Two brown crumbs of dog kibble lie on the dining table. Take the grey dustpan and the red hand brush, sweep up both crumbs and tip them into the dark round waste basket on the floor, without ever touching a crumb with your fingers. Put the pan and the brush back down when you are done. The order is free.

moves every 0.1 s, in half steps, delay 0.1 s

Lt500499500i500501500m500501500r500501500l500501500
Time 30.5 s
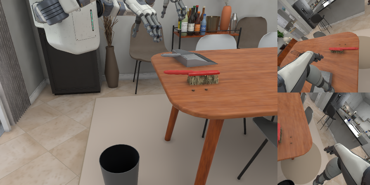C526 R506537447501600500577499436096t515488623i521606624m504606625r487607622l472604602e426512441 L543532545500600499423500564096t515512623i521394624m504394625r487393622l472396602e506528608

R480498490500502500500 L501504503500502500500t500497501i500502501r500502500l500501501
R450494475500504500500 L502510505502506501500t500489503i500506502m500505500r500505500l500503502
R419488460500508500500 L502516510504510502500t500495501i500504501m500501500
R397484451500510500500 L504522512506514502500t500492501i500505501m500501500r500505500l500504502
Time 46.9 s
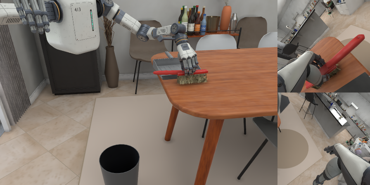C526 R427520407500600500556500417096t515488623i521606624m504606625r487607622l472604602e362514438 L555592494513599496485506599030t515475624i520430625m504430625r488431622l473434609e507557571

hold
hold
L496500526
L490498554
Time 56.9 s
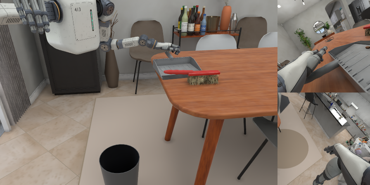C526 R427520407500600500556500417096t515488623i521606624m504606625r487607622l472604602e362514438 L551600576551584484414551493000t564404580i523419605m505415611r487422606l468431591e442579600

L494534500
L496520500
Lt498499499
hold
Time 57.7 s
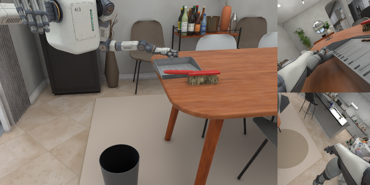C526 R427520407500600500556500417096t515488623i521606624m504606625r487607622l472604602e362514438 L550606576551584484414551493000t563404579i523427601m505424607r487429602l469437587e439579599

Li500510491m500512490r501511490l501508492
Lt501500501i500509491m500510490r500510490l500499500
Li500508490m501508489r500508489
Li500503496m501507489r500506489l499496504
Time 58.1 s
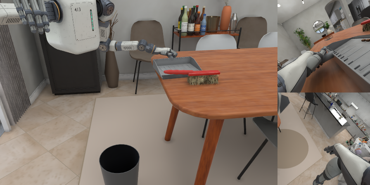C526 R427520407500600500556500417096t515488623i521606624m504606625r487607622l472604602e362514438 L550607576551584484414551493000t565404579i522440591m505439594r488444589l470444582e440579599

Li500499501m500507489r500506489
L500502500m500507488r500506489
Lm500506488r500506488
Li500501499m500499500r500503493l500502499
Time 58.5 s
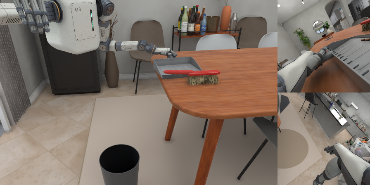C526 R427520407500600500556500417096t515488623i521606624m504606625r487607622l472604602e362514438 L550607575551585484414551493000t566404580i523440591m505448580r488451575l470441585e439579598

Lm500500499r500499500l500502498
Li500502498m500500499r500500499
Li500502497m500500498r500500499l501502498
Li500503497m500501498l501502498
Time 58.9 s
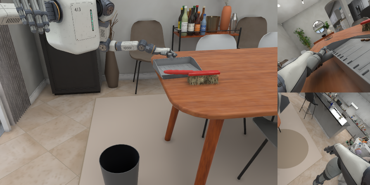C526 R427520407500600500556500417096t515488623i521606624m504606625r487607622l472604602e362514438 L550607575551585484414551493000t565404580i523441590m505449580r488453572l470443583e439579599

Li500503496m500501497r500500498l500502498
Ll500502498
Li500502497m500501497l500502498
Lm500501497r500500498
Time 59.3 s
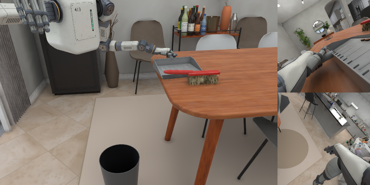C526 R427520407500600500556500417096t515488623i521606624m504606625r487607622l472604602e362514438 L550607575551585484414551493000t565404579i523445587m505450579r488454571l470446580e439579599

Li499502497
Lm500501497l500501499
L500500500i500502497m500501497r500500498
L500486500497498501500i500502497l500501499
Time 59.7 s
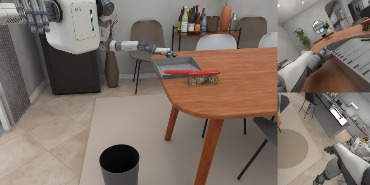C526 R427520407500600500556500417096t515488623i521606624m504606625r487607622l472604602e362514438 L550607575551585484414551493000t565404579i522447586m505451578r488454571l470447579e440579599

L499466497496498505500m500501497l500501499
L500444496494500504500i500502497r500500498
L497436497491500505500m500501496l500501499
L498442499490500504500r500500498
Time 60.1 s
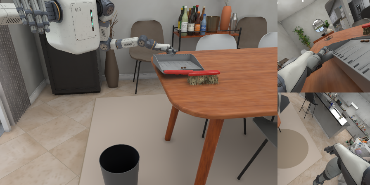C526 R427520407500600500556500417096t515488623i521606624m504606625r487607622l472604602e362514438 L550599575548586482412547492000t565404580i522449584m505453577r488454570l470448578e441579601

L499452497492500503500i500502497l500501499
L498472499495500502500r500500497
Ll500501499
Li500501497
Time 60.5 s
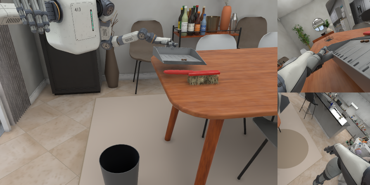C526 R427519407500600500556500417096t515488623i521606624m504606625r487607622l472604602e362514438 L549591575546586479411545490000t565404580i522451584m505453577r488455570l470449577e444577604

Lr500500497l501501499
L499498497i500501496
L498490478l500501499
L498482454i500501497m500500496r500500497l500501499
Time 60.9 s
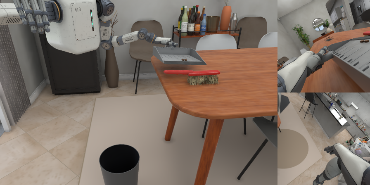C526 R427519407500600500556500417096t515488623i521606624m504606625r487607622l472604602e362514438 L549590574546586479411545490000t565404580i522452583m505453576r488456569l471450576e444577604

L496474431497500497500i500501497
L493468417l500501499e523526445
L492464410i500501497m500500496r500500497e535518458
L492464410496500498500i500501497l500501499e541514459
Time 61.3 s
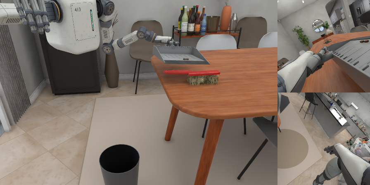C526 R427520407500600500556500417096t515488623i521606624m504606625r487607622l472604602e362514438 L548585558547586479412546490000t565404580i522452582m505454576r488456569l471451575e447582595

L494464411497500497500l500501499e548510462
L493466413i500501497m500500496e548508457
L492466410497502497500r500500497l500501499e553502457
L490468409i500501497e547502450
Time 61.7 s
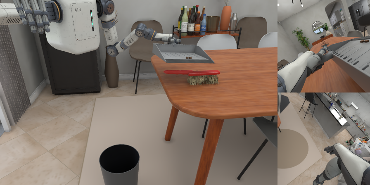C526 R427519407500600500556500417096t515488623i521606624m504606625r487607622l472604602e362514438 L547577538548585479413547490000t565404580i522453582m505454576r488457569l471452574e458585586

L484472413499506497500l500501499e541498452
L477476410497510497500i500501497m500500496e538496460
L467484413497514497500l500501499e521498461
L459492420499518497500i500501496e493502458
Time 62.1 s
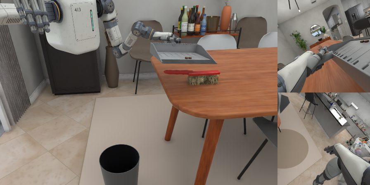C526 R427520407500600500556500417096t515488623i521606624m504606625r487607622l472604602e362514438 L543572518549584476413549494000t565404580i522454581m505454576r488457569l471453573e468584576

L448504427499526497500l500501499e477504477
L438514435500532496500m500500496e474504505
L430526454500536496500i500501497l500501499e474502537
L427536468499540497500
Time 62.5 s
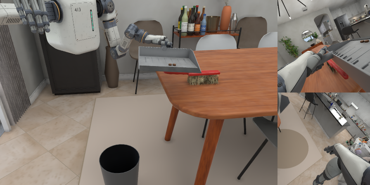C526 R427520407500600500556500417096t515488623i521606624m504606625r487607622l472604602e362514438 L531573502546583468415552513000t565404580i522454581m505455576r488457569l471454572e465585571

L426546480499540497500l500501499
L430556492502538496500i500501496m500500496
L435566501503536497500l501500499
L444574509503532497500l501500499
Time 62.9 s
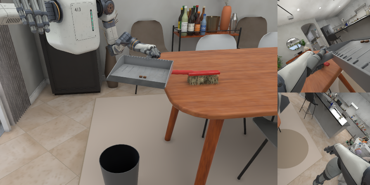C526 R427520407500600500557500417096t515488623i521606624m504606625r487607622l472604602e362514438 L515584498538582458425554538000t565404580i522455580m505455575r488457568l471455571e458584586

L456580517506526496500
L467584523506520496500i500501496m500500496r500500497l500501499
L478584528507516494500e483482541
L486586533509512495500e481486529
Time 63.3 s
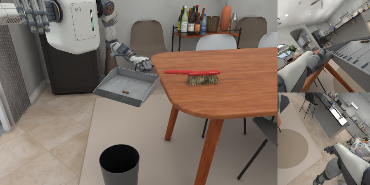C526 R427520407500600500556500417096t515488623i521606624m504606625r487607622l472604602e362514438 L505603502533584456435554554000t565404580i521456580m505455575r488457568l472455570e453580600

L492588536508508497500l500500499e470490516
L495586537509506495500
L502584538509504495500
L507584540509500495500l500500499
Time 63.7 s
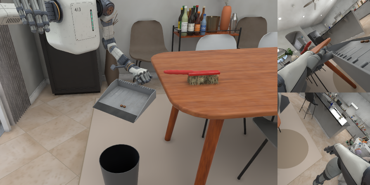C526 R427519407500600500557500417096t515488623i521606624m504606625r487607622l472604602e362514438 L504622510535585461441552562000t565404580i521456580m505455575r488458568l472455569e446578604

L509582541509500495500
L507584542509500495500
L507584542509500495500l500500499
L505584541510500496500
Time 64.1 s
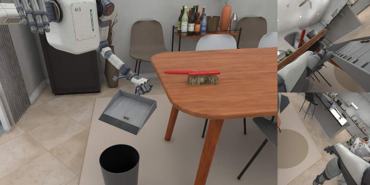C526 R427520407500600500556500417096t515488623i521606624m504606625r487607622l472604602e362514438 L506641520539586468443550566000t565404580i521456580m505455575r488458568l471455568e434580595

L507586542510500496500e494514441
L507582540509500495500l500500499e518516456
L506570533507500494500e530514475
L506556528506500496500e534510486
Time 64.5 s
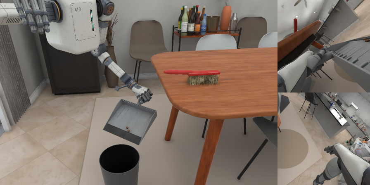C526 R427520407500600500556500417096t515488623i521606624m504606625r487607622l472604602e362514438 L507660529543587475446547570000t565404580i521456580m505455575r488458568l471455567e432583582

L504530517l500500499e523506497
L501510507e510502502
Le503500503
L500498500l500500499
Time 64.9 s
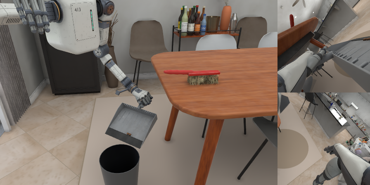C526 R427520407500600500556500417096t515488623i521606624m504606625r487607622l472604602e362514438 L508666532544587477447546571000t565404580i521456580m505455575r488458568l471455566e437585579

L500498500499500502500
Le505500513
Ll500500499e512498522
Le515498526
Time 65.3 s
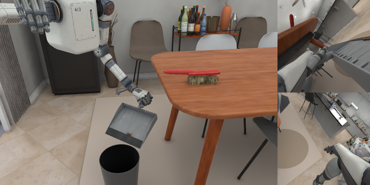C526 R427520407500600500556500417096t515488623i521606624m504606625r487607622l472604602e362514438 L508665532544587477447546571000t565404580i521456580m505455575r488458568l471455566e437584580

L498500499e515498526
Le514498523
Ll500500499e517498522
Le517498522
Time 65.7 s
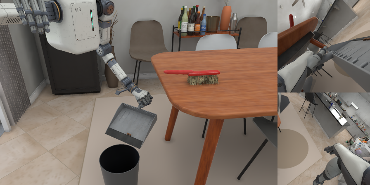C526 R427520407500600500556500417096t515488623i521606624m504606625r487607622l472604602e362514438 L508666532544587477447546571000t565404580i521456580m505455575r488458568l471455566e440584585

Le518498520
Le518496518
Le521496517
L500498500e521496517
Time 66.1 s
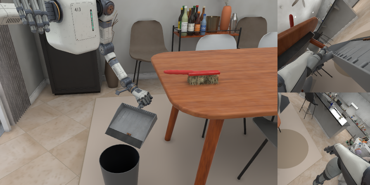C526 R427519407500600500557500417096t515488623i521606624m504606625r487607622l472604602e362514438 L508666532544587477447546571000t565404580i521456580m505455575r488458568l471455565e444584589

Le521498517
Le524496516
L501498498e524496516
Le524496514
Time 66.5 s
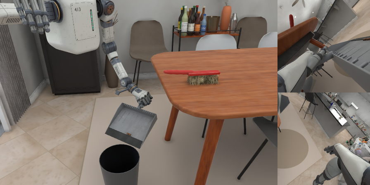C526 R427519407500600500556500417096t515488623i521606624m504606625r487607622l472604602e362514438 L508665532545587477447546571000t565404580i521456580m505455575r488458568l471455565e448583592

Le526496515
Le529494514
Le531494513
L500498500e533492509
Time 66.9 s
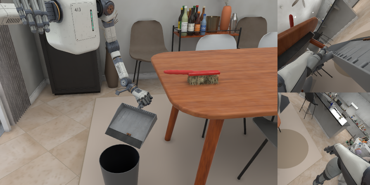C526 R427519407500600500556500417096t515488623i521606624m504606625r487607622l472604602e362514438 L508666532545587477447546571000t565404580i521456580m505455575r488458568l471455565e453582595

Le534492507
Le536492506
Le536492506
Le538492503
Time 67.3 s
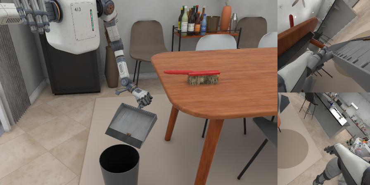C526 R427520407500600500557500417096t515488623i521606624m504606625r487607622l472604602e362514438 L508666532545587478446546571000t565404580i521456580m505455575r488458568l471455565e461580597

Le539492501
Le538492496
Le537490494
L496490494503502499500
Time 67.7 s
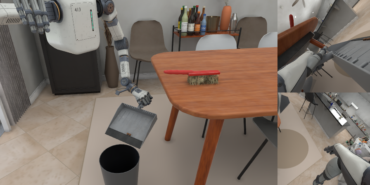C526 R427519407500600500556500417096t515488623i521606624m504606625r487607622l472604602e362514438 L508666532545587477446546571000t565404580i521456580m505455575r488458568l471455565e469579597

L490480487509502495500e505496509
L483470478513502490500e495498513
L481462473516504487500
L480458470517504485500
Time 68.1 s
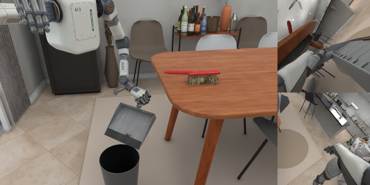C526 R427520407500600500556500417096t515488623i521606624m504606625r487607622l472604602e362514438 L506661529550585484450543575000t565404580i521456580m505455575r488458568l471455565e470577598

L476458469520504484500
L476460464520502484500
L475460461520502484500
L474462459521502487500
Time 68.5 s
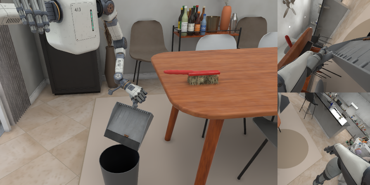C526 R427519407500600500556500417096t515488623i521606624m504606625r487607622l472604602e362514438 L501652522559580497456536582000t565404580i521456580m505455575r488458568l471455565e466579598

L474464459521500487500
L473466456519500486500
L470466453521500485500
L470470453521500485500l500500499
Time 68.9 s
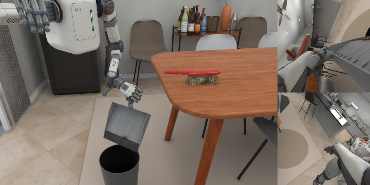C526 R427520407500600500556500417096t515488623i521606624m504606625r487607622l472604602e362514438 L495644513567573509460526588000t565404580i521456580m505455575r488458568l471455565e461582592

L469474450521500487500
L473478456518500488500m500500496e488512445
L476480464515502491500e496508453
L487488479509502495500e496504472
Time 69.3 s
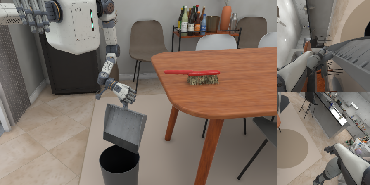C526 R427520407500600500556500417096t515488623i521606624m504606625r487607622l472604602e362514438 L490638503575563520462516591000t565404579i521456580m505455575r488458568l471455565e456586580

L494496493503500499500
Lm500500496
hold
hold
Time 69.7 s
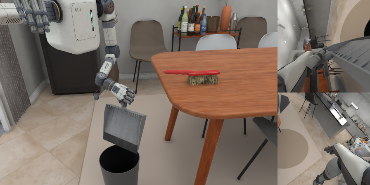C526 R427520407500600500557500417096t515488623i521606624m504606625r487607622l472604602e362514438 L488637502576561522462514592000t565404579i521456580m505456575r488458568l471455565e455586577

hold
hold
L500500500500500500500m500500496
hold
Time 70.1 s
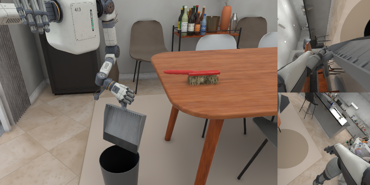C526 R427520407500600500556500417096t515488623i521606624m504606625r487607622l472604602e362514438 L488637502576561522462514592000t565404579i521456580m505456575r488458568l471455565e455586577

L504486495493500506500
L514462488482498512500
L525440482471498518500i500501496
L533420477462496523500
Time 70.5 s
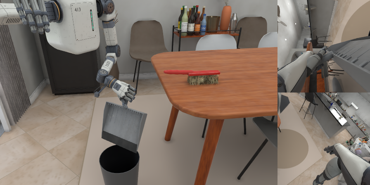C526 R427520407500600500556500417096t515488623i521606624m504606625r487607622l472604602e362514438 L490632500572567517461519590000t565404579i521456580m505456575r488458568l471455565e456586579

L536410476458496528500
L537404474456498527500m500500496
L537404472454496527500
L537402472454494527500
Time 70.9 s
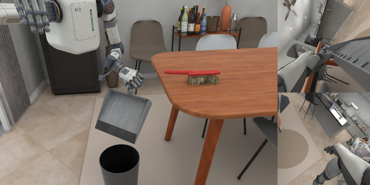C526 R427520407500600500556500417096t515488623i521606624m504606625r487607622l472604602e362514438 L498613494557582495453538580000t565404579i521456579m505456574r488458568l471455565e462584584

L541404480455492525500
L546408493456488523500
L553412507457482521500
L556424521459476520500
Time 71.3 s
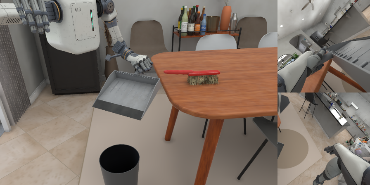C526 R427520407500600500556500417096t515488623i521606624m504606625r487607622l472604602e362514438 L507593490544585471439552560000t565404579i521456579m505456574r488458568l471455565e468582585

L564436539463470515500
L569452559468462510500
L569468574474458506500e471502518
L566484581481456503500
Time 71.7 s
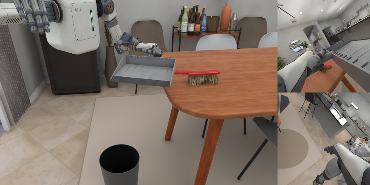C526 R427520407500600500557500417096t515488623i521606624m504606625r487607622l472604602e362514438 L522580500545580460423557528000t565404579i521456579m505456574r488458568l471455565e469582588

L562498586487456501500
L559502592492458499500
L557504597494458500500
L552504595494460500500e478500512
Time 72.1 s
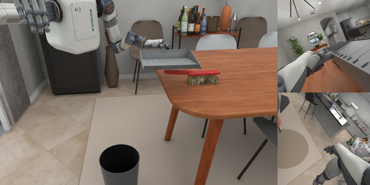C526 R427520407500600500557500417096t515488623i521606624m504606625r487607622l472604602e362514438 L536580520556577470419558498000t565404579i521456579m505456574r488458568l471455565e463581593

L547506600496462498500e478500512
L540508601500464500500
L535508603502466501500
L529508603504470502500
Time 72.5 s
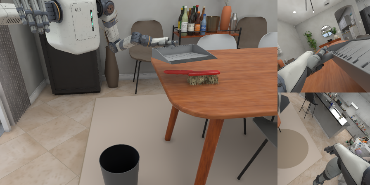C526 R427520407500600500556500417096t515488623i521606624m504606625r487607622l472604602e362514438 L546581543562577486423558475000t565404579i521456579m505456574r488458568l471455565e459581596

L525512608506474502500
L518516607505476504500
L515526599507478505500
L513542594508478506500
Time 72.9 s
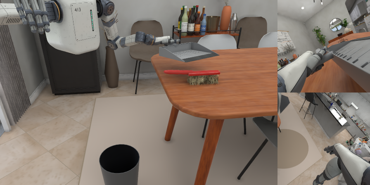C526 R427519407500600500557500417096t515488623i521606624m504606625r487607622l472604602e362514438 L550585567561579502427557463000t565404579i521456579m505456574r488458568l471455565e457577604

L510556571507484505500
L505570541503490503500
L500572515502496501500
L498560504502500501500
